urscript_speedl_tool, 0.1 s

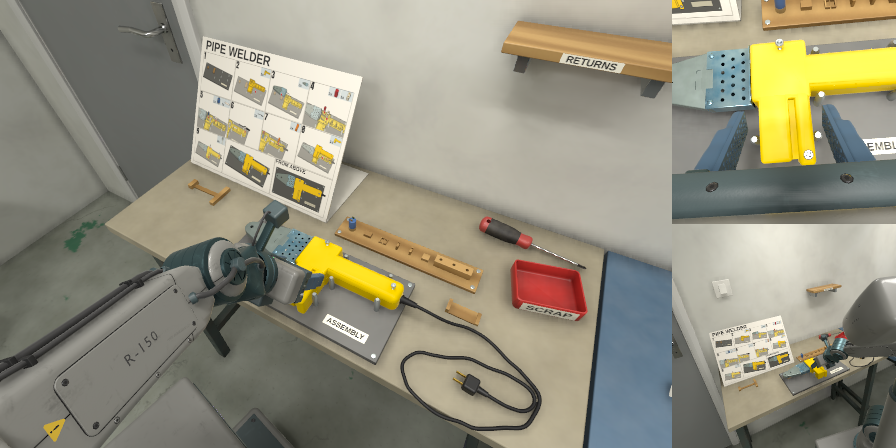R -78 494 345, 33 77 55, 86 -1 -50, 66. Camera 567, -2 74 67, 100 3 0

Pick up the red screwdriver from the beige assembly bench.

speedl(in_tool([-0.024, -0.005, 0.076, 0.00, 0.00, 0.00]), a=5)
rq_move(103)
